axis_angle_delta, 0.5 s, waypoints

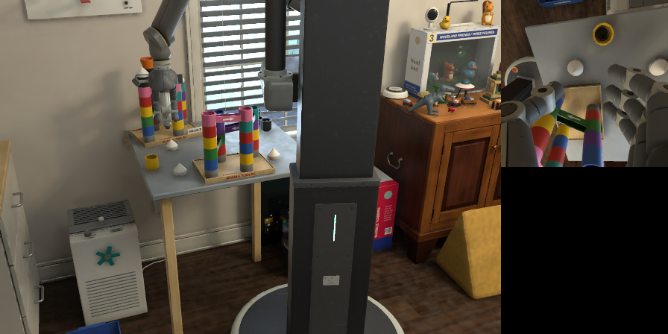R 351 502 918, -7 -2 -100, 99 15 -7, 58, tips 0 -41 175, 30 39 178, 0 40 178, -30 39 178. Base. Camera -1356 247 1526, 91 -2 -42, -2 -100 -1

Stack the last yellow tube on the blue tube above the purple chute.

position: 1.8 7.0 -11.5; rotation: 0.12 -0.65 -0.75 6.2; gripper: 5.8; thumb: 0.0 0.0 0.0; index: 0.0 -0.1 0.0; middle: 0.0 0.0 0.0; ring: 0.0 0.0 0.0
base: 0.0 0.0 0.0
